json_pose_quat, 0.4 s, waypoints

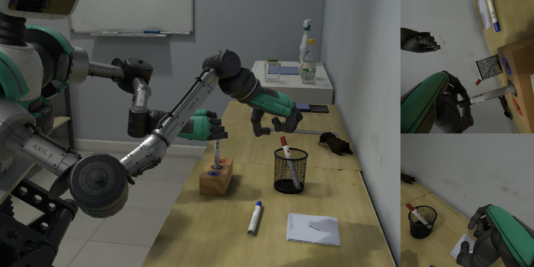R 673 -71 945, 15 26 -95, 99 1 16, 15, tips 18 26 106, 18 68 107, 6 44 74, -10 40 66, -22 39 60. L 562 109 891, 70 66 -27, -71 69 -15, 1, tips 14 -34 106, 19 -56 108, 6 -45 63, -11 -43 56, -22 -42 51. Base. Camera 473 -1024 1259, 3 95 -31, 100 -3 0
{"right": {"position": [0.673, -0.071, 0.945], "rotation": [0.036, -0.688, -0.710, -0.146], "gripper": 0.015, "thumb": [0.018, 0.026, 0.106], "index": [0.018, 0.068, 0.107], "middle": [0.006, 0.044, 0.074], "ring": [-0.010, 0.040, 0.066], "little": [-0.022, 0.039, 0.060]}, "left": {"position": [0.562, 0.109, 0.891], "rotation": [0.578, -0.353, 0.714, 0.179], "gripper": 0.001, "thumb": [0.014, -0.034, 0.106], "index": [0.019, -0.056, 0.108], "middle": [0.006, -0.045, 0.063], "ring": [-0.011, -0.043, 0.056], "little": [-0.022, -0.042, 0.051]}, "base": [0.000, 0.000, 0.000]}

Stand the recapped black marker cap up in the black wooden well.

{"right": {"position": [0.673, -0.071, 0.946], "gripper": 0.014, "ring": [-0.010, 0.040, 0.065], "little": [-0.021, 0.039, 0.060]}, "left": {"position": [0.563, 0.108, 0.884], "rotation": [0.578, -0.353, 0.714, 0.178], "gripper": 0.003, "thumb": [0.014, -0.033, 0.106], "index": [0.019, -0.057, 0.108], "ring": [-0.010, -0.043, 0.057], "little": [-0.021, -0.042, 0.051]}}
